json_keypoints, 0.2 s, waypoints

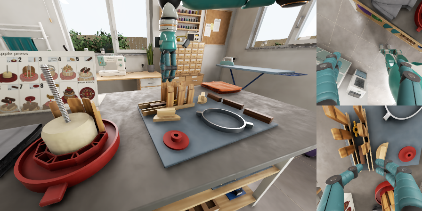R 474 -372 990, 4 -2 -100, -89 46 -5, 30, tips 0 -24 146, 12 22 146, -12 23 147. L 275 391 1181, 0 0 -100, 0 -100 0, 126, tips 0 75 145, 12 -74 147, -12 -74 147. Base. Head -42 26. Camera 176 -62 1070, 67 -61 -44, -67 -74 0
{"right": {"points": [468.5, -370.2, 1109.6, 495.9, -383.6, 990.9, 451.8, -360.9, 988.6], "thumb": [0.0, -24.0, 145.5], "index": [11.5, 22.4, 146.4], "middle": [-11.5, 23.0, 146.6]}, "left": {"points": [275.0, 391.0, 1300.9, 275.3, 318.4, 1180.7, 275.1, 464.5, 1181.2], "thumb": [0.0, 75.1, 145.4], "index": [11.5, -74.0, 146.6], "middle": [-11.5, -74.0, 146.6]}, "base": [0.0, 0.0, 0.000], "head": [-0.738, 0.452]}

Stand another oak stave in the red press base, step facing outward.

{"right": {"points": [465.3, -401.2, 1099.5, 494.6, -412.5, 981.0, 448.4, -394.0, 978.3], "thumb": [0.0, -24.1, 145.5], "index": [11.5, 22.5, 146.3], "middle": [-11.5, 23.7, 146.5]}, "left": {"points": [275.2, 391.1, 1300.8, 275.4, 318.6, 1180.5, 275.3, 464.7, 1181.1]}, "base": [0.0, 0.1, 0.000], "head": [-0.737, 0.452]}
